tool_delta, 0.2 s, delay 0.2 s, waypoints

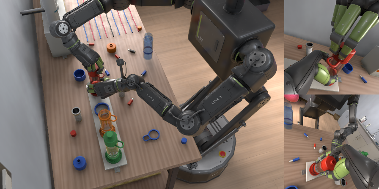R -209 944 820, 0 100 0, 92 0 -39, 46, tips 14 16 124, 23 77 125, 6 76 125, -10 40 66, -22 39 60. L -209 1042 819, -48 56 67, 81 0 58, 41, tips 15 -18 124, 23 -73 125, 6 -74 126, -10 -43 56, -22 -42 51. Base. Camera 1120, 0 81 58, 100 0 0

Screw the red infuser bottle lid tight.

R501499502500501583482t503534491i498482496m499484495r500500495l501500497 L500500500499499500485t502476495i500511498m500512496r500500500l500500500 B500500500
